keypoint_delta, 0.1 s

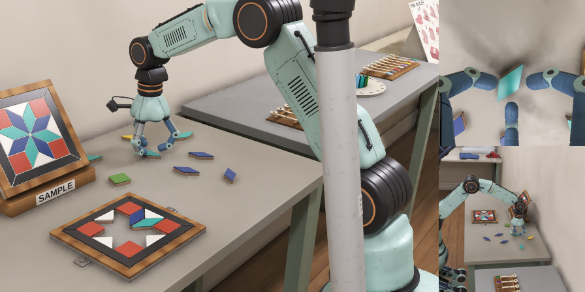R -145 581 1267, -1 100 0, 42 1 91, 39, tips 0 -28 132, 24 13 132, -24 13 133. Base. Camera 597, 2 40 91, 100 -5 0

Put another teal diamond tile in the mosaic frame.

R500508499500500502500500502t500500500i500500500m500500500
